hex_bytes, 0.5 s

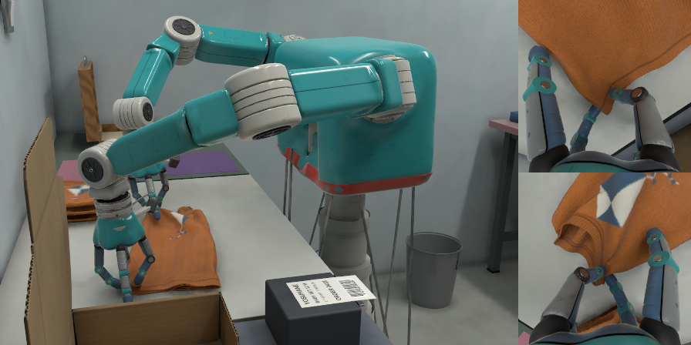R -238 438 1222, 15 99 4, -96 16 -25, 0, tips 0 -6 124, 76 0 122, 0 8 123, -75 0 122. L -228 461 894, 9 100 2, 97 -9 24, 18, tips 0 17 122, 89 0 115, 0 -15 122, -89 0 114. Base. Camera 484, 0 28 96, 100 0 0

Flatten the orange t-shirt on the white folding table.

800800800800800800FFC800800800800800800800800800800800800800800800800800800AEC8008078068278007E08008138037D18007D2800800800
